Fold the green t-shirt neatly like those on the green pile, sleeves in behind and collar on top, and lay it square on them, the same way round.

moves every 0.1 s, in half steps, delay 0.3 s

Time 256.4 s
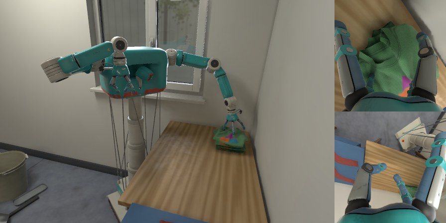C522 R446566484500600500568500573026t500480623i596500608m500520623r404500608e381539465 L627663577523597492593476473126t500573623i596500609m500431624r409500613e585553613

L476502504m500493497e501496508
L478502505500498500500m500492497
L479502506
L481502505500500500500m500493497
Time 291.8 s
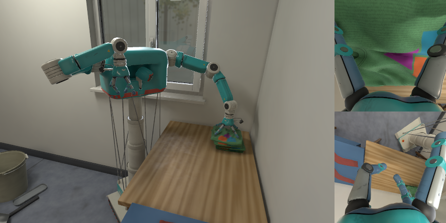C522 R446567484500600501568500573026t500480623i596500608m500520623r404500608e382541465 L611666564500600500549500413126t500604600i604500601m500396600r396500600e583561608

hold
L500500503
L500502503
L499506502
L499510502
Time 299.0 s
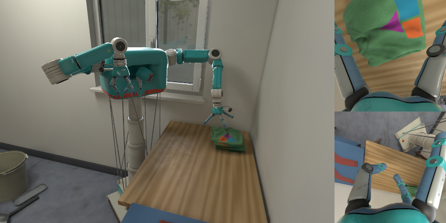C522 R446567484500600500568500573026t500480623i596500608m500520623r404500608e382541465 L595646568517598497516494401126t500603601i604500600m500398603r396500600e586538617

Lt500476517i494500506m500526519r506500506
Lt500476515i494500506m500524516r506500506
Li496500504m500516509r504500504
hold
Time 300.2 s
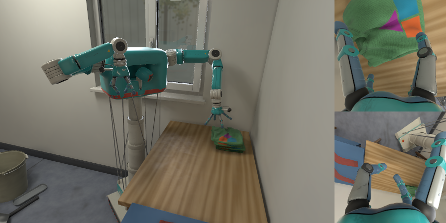C522 R446567484500600500568500573026t500480623i596500608m500520623r404500608e382541465 L594646568519598497513494401126t500572623i595500610m500427623r405500610e586538616

L470510501501512486500e498512477
L467512502503514484500e499514476
L465516502503516484500
L466522503503514484500
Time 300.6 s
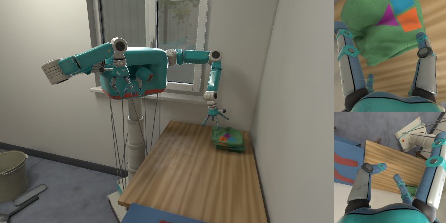C522 R446567484500600500568500573026t500480623i596500608m500520623r404500608e382541465 L589649568527596497505495400126t500572623i595500610m500427623r405500610e586540614

L469524503501514486500
L470526501502512488500
L477530502502508491500
L489532501502506494500
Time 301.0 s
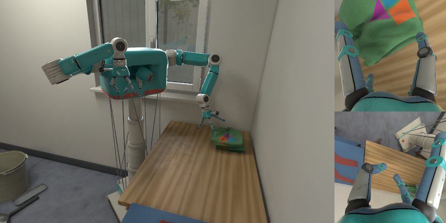C522 R446567484500600501568500573026t500480623i596500608m500520623r404500608e382541465 L582653569538592495494498400126t500572623i595500610m500427623r405500610e585545609

L494532501
L499532502
L499532502
L500530503498500499500
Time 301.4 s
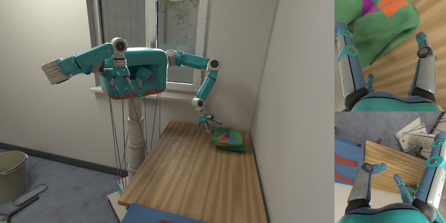C522 R446567484500600500568500573026t500480623i596500608m500520623r404500608e382541465 L578660569543590494487500401126t500572623i595500610m500427623r405500610e584553605

L502528501e492522491
L502526501e492518488
L502522501
L502518501
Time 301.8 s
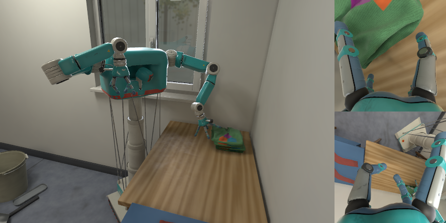C522 R446567484500600500568500573026t500480623i596500608m500520623r404500608e382541465 L579669569544590494488499401126t500572623i595500610m500427623r405500610e582560603

L503514500
L502512501
L502508501
hold
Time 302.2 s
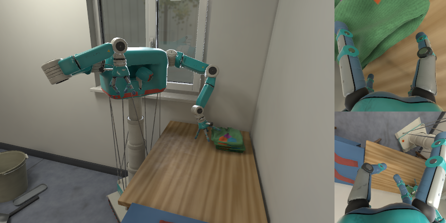C522 R446567484500600500568500573026t500480623i596500608m500520623r404500608e382541465 L579673569544590494488499401126t500572623i595500610m500427623r405500610e581563602

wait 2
L502498501
L503498500
L504496501
L504496501
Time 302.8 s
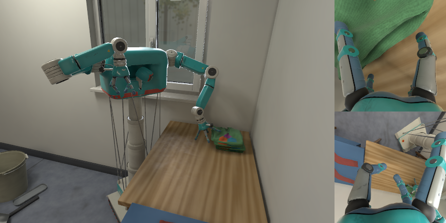C522 R446567484500600500568500573026t500480623i596500608m500520623r404500608e382541465 L579675568544590494488499401126t500572623i595500610m500427623r405500610e580565601

L506498499
L506498499
L506496499
L508496499
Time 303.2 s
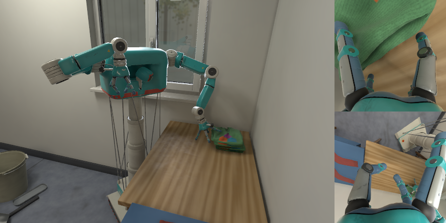C522 R446567484500600500568500573026t500480623i596500608m500520623r404500608e382541465 L581675568544590494488499401126t500572623i595500610m500427623r405500610e580565601

L510498500
L510498500
L512498502
L512496502
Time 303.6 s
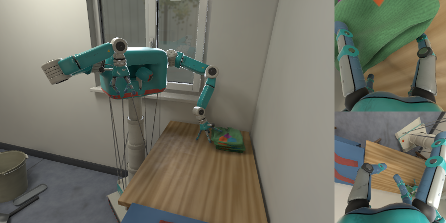C522 R446567484500600500568500573026t500480623i596500608m500520623r404500608e382541465 L582675568544590494488499401126t500572623i595500610m500427623r405500610e581564602

L512496502500502500500
L512498502
L513498503500502500500
L512498505m500501500
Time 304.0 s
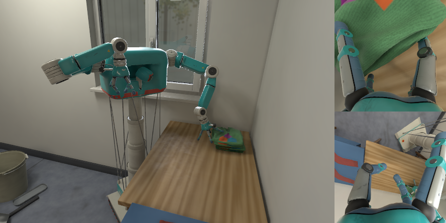C522 R446567484500600500568500573026t500480623i596500608m500520623r404500608e382541465 L585675568544590494488499401126t500572623i595500610m500427623r405500610e581564602

L512496505500502500500
L512496505500504500500
L512498505500504500500
L509498505500504500500
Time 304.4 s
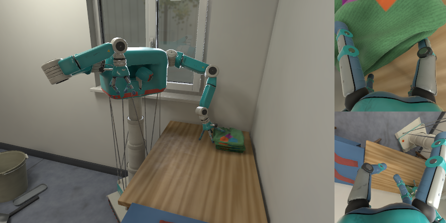C522 R446567484500600500568500573026t500480623i596500608m500520623r404500608e382541465 L587675568543590493486499401126t500573623i595500610m500427623r405500610e581563603

L507498504
L507498504500502500500
L506496505500502500500
L506496505500502500500
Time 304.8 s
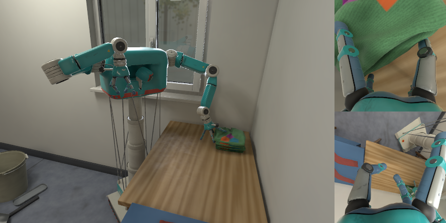C522 R446567484500600500568500573026t500480623i596500608m500520623r404500608e382541465 L590675569543590492484499401126t500573623i595500610m500428623r405500610e582563604

L505498504500502500500
L505498504
L503498505500502500500m500499500
hold
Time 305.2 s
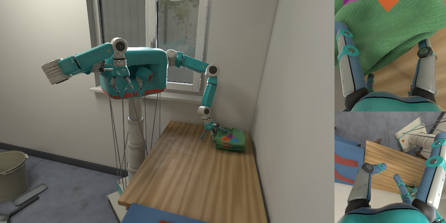C522 R446567484500600500568500573026t500480623i596500608m500520623r404500608e382541465 L592675570543590491482499402126t500573623i595500610m500428623r405500610e582562605

hold
hold
L496496502
L493496502
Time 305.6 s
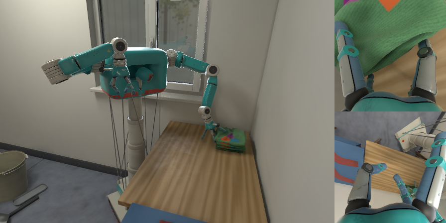C522 R446567484500600500568500573026t500480623i596500608m500520623r404500608e382541465 L592675570543590491481499402126t500573623i595500610m500427623r405500610e582562606

L490496502
L486496504
L483494504e499498494
L483492504
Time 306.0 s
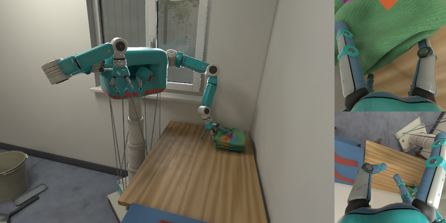C522 R446567484500600500568500573026t500480623i596500608m500520623r404500608e382541465 L591675571543590491481499402126t500573623i595500610m500427623r405500610e582562606

L482490503
L481488505
L481486505
L482482503
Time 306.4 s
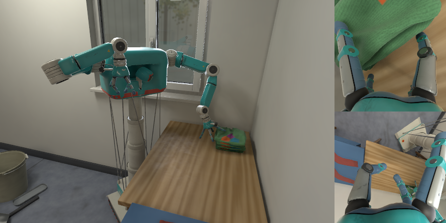C522 R446567484500600501568500573026t500480623i596500608m500520623r404500608e382541465 L588674571543590491481499402126t500573623i595500610m500427623r405500610e582562605

L482470503
L482458503500498500500
L485448503
L486440501500496503500e509452508
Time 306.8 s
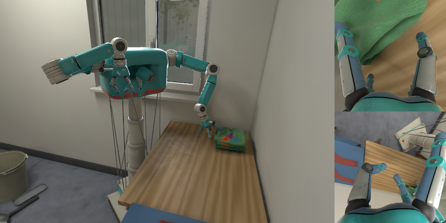C522 R446567484500600500568500573026t500480623i596500608m500520623r404500608e382541465 L584670572543590491481499402126t500573623i595500610m500427623r405500610e583560606

L490438500500494503500
L496440499500494503500
L497442497500494503500
L498446499500492503500
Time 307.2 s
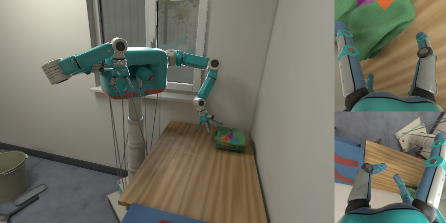C522 R446567484500600500568500573026t500480623i596500608m500520623r404500608e382541465 L581659572542590492483499401126t500573623i595500610m500427623r405500610e585552608

L500450497502490504500
L500452497500490503500
L498456499500492503500e499468507
L498462499500492503500e499470504
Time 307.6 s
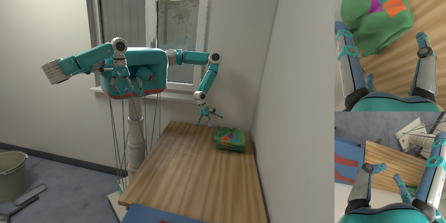C522 R446567484500600500568500573026t500480623i596500608m500520623r404500608e382541465 L580646572540592495489499401126t500573623i595500610m500427623r405500610e586541613

L500468500500492503500
L500472500502494501500
L500476500500494500500
L500480500499496502500
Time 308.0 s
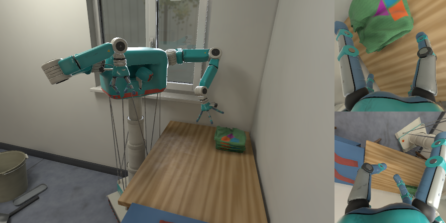C522 R446568484500600500568500573026t500480623i596500608m500520623r404500608e382541465 L580638571538592497495499400126t500573623i595500610m500427623r405500610e586536614

L500486500
hold
hold
hold
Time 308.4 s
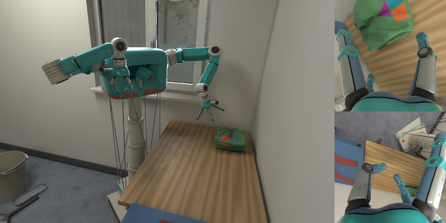C522 R446567484500600501568500573026t500480623i596500608m500520623r404500608e382541465 L580634571537593499498499400126t500573623i595500610m500427623r405500610e585532616

Lt500513493i497500502m500488494r503500502
Lt500520487i488500509m500487493r512500509
Lt500519487i491500507m500487493r509500507
Lt500513489m500490493
Lm500491493
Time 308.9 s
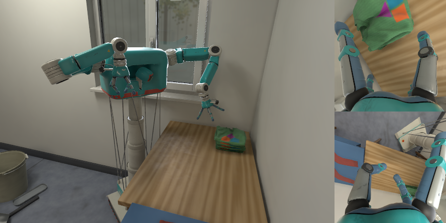C522 R446567484500600500568500573026t500480623i596500608m500520623r404500608e382541465 L580634571537593499498499400126t500583618i590500614m500419619r410500614e585532616

Lt500503497i499500500r501500500
Lm500493494
Li498500501r502500501
Li494500503r506500503
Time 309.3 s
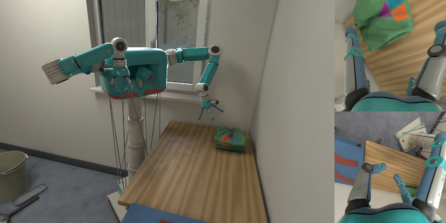C522 R446567484500600500568500573026t500480623i596500608m500520623r404500608e382541465 L580634571537593499498499400126t500596607i585500618m500409613r415500618e585532616

Li493500503r507500503
Lm500499499
Li495500502r505500502
L502498501i495500502r505500502
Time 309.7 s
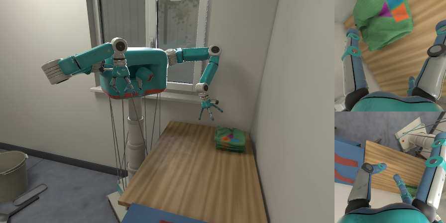C522 R446567484500600500568500573026t500480623i596500608m500520623r404500608e382541465 L580634571537593499498499400126t500596607i580500620m500404608r420500620e585532616

L515500504503500503500i495500502r505500502
L531504507503504505500i495500501r505500501
L542508509504506508500
L549512512504506511500i497500500r503500500
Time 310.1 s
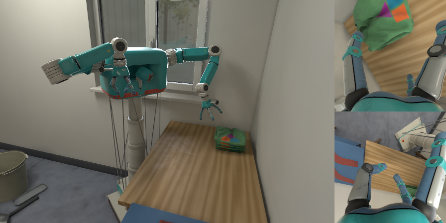C522 R446567484500600500568500573026t500480623i596500608m500520623r404500608e382541465 L581634571537593499498500400126t500596607i574500623m500403608r426500623e585532616

L559514513504508511500i496500501r504500501
L568518515504510514500i495500501r505500501
L575522516506512515500i495500501r505500501e502516507
L580526517507512516500i496500500r504500500
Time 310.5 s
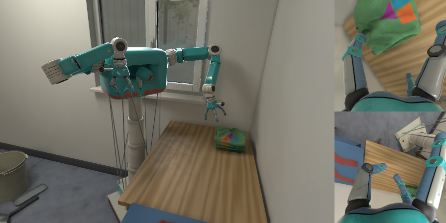C522 R446567484500600500568500573026t500480623i596500608m500520623r404500608e382541465 L591636573530595500494502400126t500596607i569500623m500403608r431500623e585531620

L577530517506512518500i496500500r504500500
L574532514504512517500i496500500r504500500
L563534515503512515500i496500500r504500500
L550536515503510513500i496500500r504500500
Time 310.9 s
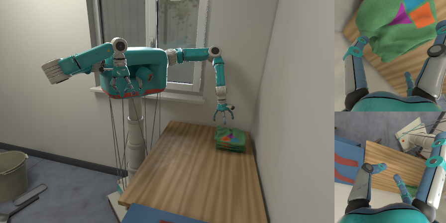C522 R446567484500600500568500573026t500480623i596500608m500520623r404500608e382541465 L608642576519598503485506401126t500596607i563500624m500403608r437500624e586534621

L537534515501508511500i496500499r504500499
L527532512501506508500i496500499r504500499
L518528510501504506500i496500499r504500499
L512526507499504504500i497500499r503500499
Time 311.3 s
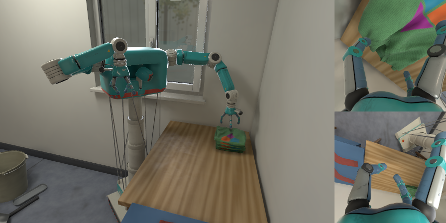C522 R446567484500600500568500573026t500480623i596500608m500520623r404500608e381541465 L620651579508600504477506403126t500596607i558500624m500403608r441500624e586544618

L508522506499502504500i498500500r502500500
L505518504499502504500
L503514503
L502510504
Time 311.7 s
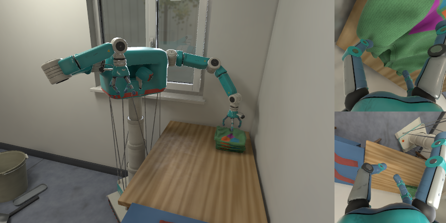C522 R446567484500600500568500573026t500480623i596500608m500520623r404500608e382541465 L624658581502600504474504404126t500596607i554500623m500403608r446500623e585553616

hold
hold
hold
L500500500
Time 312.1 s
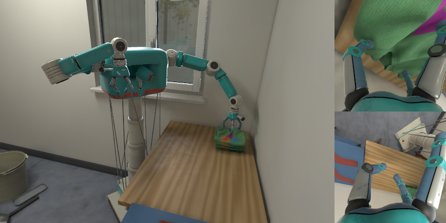C522 R446567484500600500568500573026t500480623i596500608m500520623r404500608e382541465 L625661581501600503473503404126t500596607i553500623m500403608r447500623e584558615

L500504500497500500500
L499506502
L499508504496500499500
L497512503493500499500
L500514503494500501500
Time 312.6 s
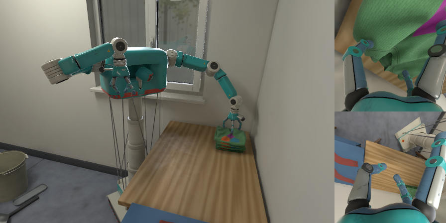C522 R446567484500600501568500573026t500480623i596500608m500520623r404500608e382541465 L625662581501600502473502404126t500596607i553500623m500403608r447500623e584559615

L499514502494500501500
L499512502494500501500
L499508502
L499506502498500499500
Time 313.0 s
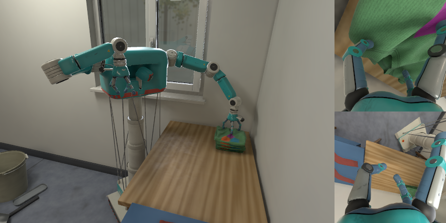C522 R446567484500600500568500573026t500480623i596500608m500520623r404500608e382541465 L625665581501600499473499404126t500596607i553500623m500403608r447500623e584561616

hold
hold
hold
hold
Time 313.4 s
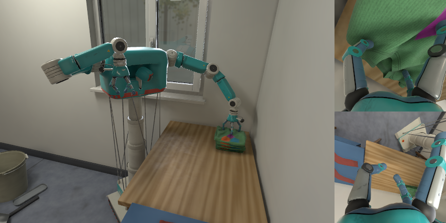C522 R446567484500600500568500573026t500480623i596500608m500520623r404500608e382541465 L625667581501600496473496404126t500596607i553500623m500403608r446500623e583563616

Li507500500r494500500
hold
Li507500500r494500500
Lr494500500
hold
Lr494500500
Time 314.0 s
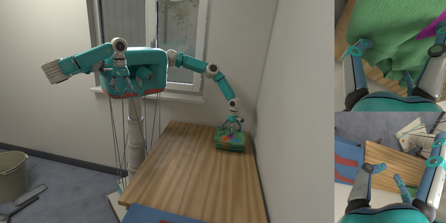C522 R446567484500600500568500573026t500480623i596500608m500520623r404500608e382541465 L625667581502600495473496404126t500596607i557500623m500403608r444500623e583563616

Lr494500500
hold
Lr494500499
Lr494500499
Lr494500499
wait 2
Li505500500r497500500
Lr497500500
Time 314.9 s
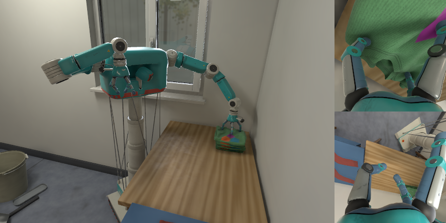C522 R446567484500600500568500573026t500480623i596500608m500520623r404500608e382541465 L625667581501600496473496404126t500596607i560500623m500403608r435500624e583563616

Lr497500500
Lr496500500
Lr495500499
Lr495500499
Lr494500498
hold
Lr494500499
hold
Lr496500499
hold
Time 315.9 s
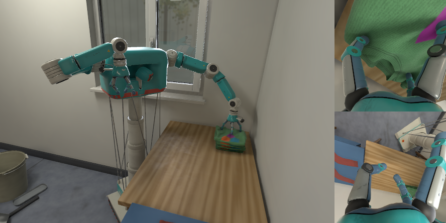C522 R446567484500600500568500573026t500480623i596500608m500520623r404500608e382541465 L625667581501600496473496404126t500596607i564500623m500403608r430500623e583563616

hold
L497498503
L497496503
L499492502
L499490502
L499486502
